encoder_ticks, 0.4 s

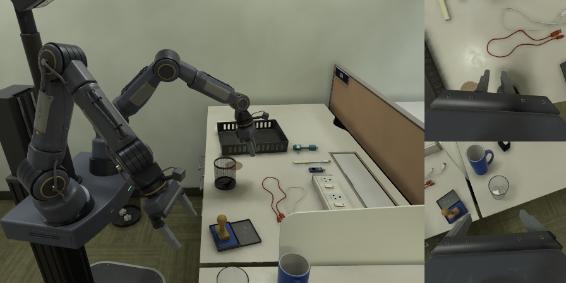R joints -58 35 -78 115 46 26 136, 497 -261 223, 50 -4 -87, -7 -100 0, 110. L joints -14 50 -44 75 26 44 145, 620 322 140, 28 -1 -96, -8 -100 -1, 25. Torso joints 535. Camera 716 -872 796, -20 87 -45, 98 21 -3
1392,2451,1162,3357,2568,2346,3594,110,1889,2620,1544,2907,2340,2553,3697,25,535

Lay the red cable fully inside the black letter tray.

1392,2451,1162,3358,2568,2346,3594,110,2001,2707,1638,2852,2447,2357,3654,25,535
